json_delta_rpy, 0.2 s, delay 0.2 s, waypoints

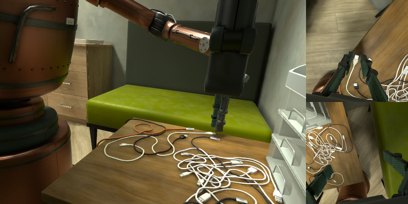R 693 -246 272, 0 0 -100, 0 -100 0, 138. L 715 214 43, 0 0 -100, 39 -92 0, 26. Camera 687 -469 305, -29 91 -29, 95 32 6

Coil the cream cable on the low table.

{"right": {"position": {"x": -0.4, "y": 0.1, "z": 0.6}}, "left": {"position": {"x": -11.0, "y": -4.0, "z": -19.4}, "rotation": {"roll": 0.1, "pitch": 0.0, "yaw": -0.5}, "grip": 0.18}}
